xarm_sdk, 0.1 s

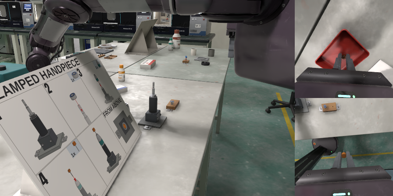R 385 -236 217, -1 0 -100, 56 -83 0, 14. L 594 409 18, 0 0 -100, -39 -92 0, 14. Base. Camera -209 601 395, 75 -56 -34, -60 -80 1
right.set_servo_cartesian([384.7, -235.7, 217.4, -179.8, 0.4, 33.8])
right.set_gripper_position(112)
left.set_servo_cartesian([593.6, 409.5, 17.6, -179.9, 0.3, -23.0])
left.set_gripper_position(105)
base.move(0.0, 0.0, 0.0)

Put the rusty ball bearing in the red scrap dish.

right.set_servo_cartesian([384.2, -235.8, 217.6, -179.8, 0.3, 33.8])
right.set_gripper_position(0)
left.set_servo_cartesian([593.3, 409.8, 17.5, -179.8, 0.3, -23.0])
left.set_gripper_position(198)
base.move(-0.1, -0.1, 0.0)
